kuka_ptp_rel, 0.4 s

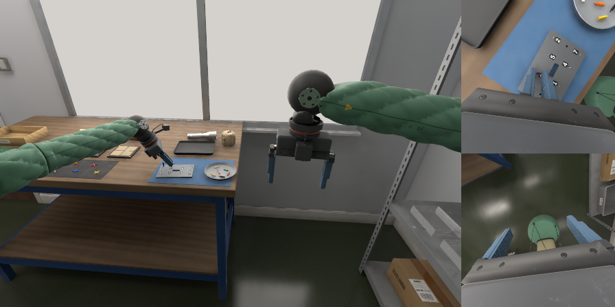R joints 96 36 -82 118 -81 98 -98, 639 -48 229, 0 0 -100, 0 -100 0, 110. L joints 80 53 -83 70 106 -65 -48, 971 449 32, 24 -43 -87, -87 -50 0, 13. Torso joints 616. Camera 154 21 551, 87 17 -47, 19 -98 0

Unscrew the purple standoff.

R: PTP_REL {A1 0.02, A2 0.07, A3 0.04, A4 0.10, A5 0.02, A6 0.01, A7 0.05}
L: PTP_REL {A1 0.21, A2 -9.93, A3 3.74, A4 -18.30, A5 3.24, A6 -24.60, A7 -44.11}
